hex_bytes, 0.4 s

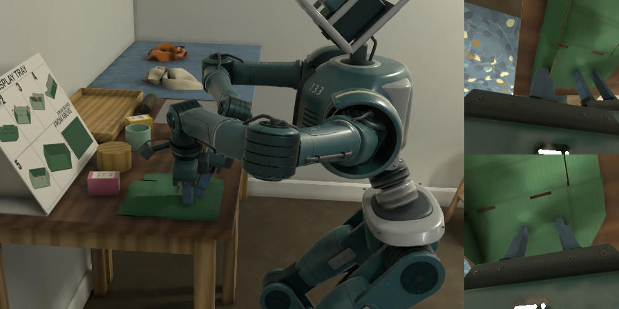R -59 651 1397, -37 93 2, 7 0 100, 50. L -81 613 1262, 0 97 24, 6 -24 97, 0. Base. Camera 668, 1 37 93, 100 -3 0

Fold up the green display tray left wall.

8A39206E47F768D802E7F7AA97D77E909968831A2E800800800
